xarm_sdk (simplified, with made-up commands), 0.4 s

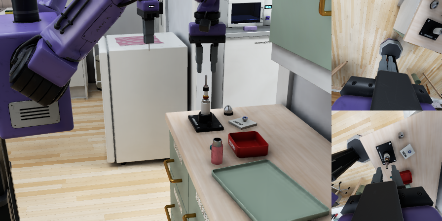R 508 -70 172, 0 0 -100, 96 -27 0, 28. L 403 157 217, 0 0 -100, 0 -100 0, 5. Base. Camera 90 -1077 467, 26 89 -36, 96 -29 -2
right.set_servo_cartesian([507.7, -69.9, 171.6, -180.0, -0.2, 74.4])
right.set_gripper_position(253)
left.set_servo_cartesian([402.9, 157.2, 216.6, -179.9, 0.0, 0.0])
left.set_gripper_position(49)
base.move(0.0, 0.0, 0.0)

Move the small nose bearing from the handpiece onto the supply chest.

right.set_servo_cartesian([508.2, -70.2, 142.3, -180.0, -0.2, 74.4])
left.set_gripper_position(0)
base.move(0.1, 0.0, 0.0)
